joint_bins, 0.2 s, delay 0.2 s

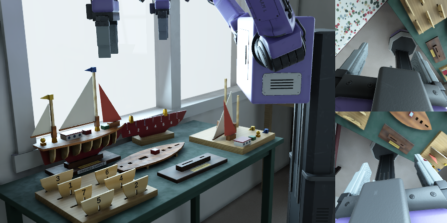R joints 151 43 60 111 -9 -113 93, 400 -159 528, -1 0 -100, 0 -100 0, 94. L joints 157 36 29 88 -8 -105 55, 513 296 515, -1 0 -100, 0 -100 0, 94. Torso joints 831. Base. Camera 326 1264 598, 4 -97 -24, -100 -4 -2

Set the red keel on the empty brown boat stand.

129 127 128 128 129 128 129 255 129 129 127 129 128 128 128 255 128 128 128 113
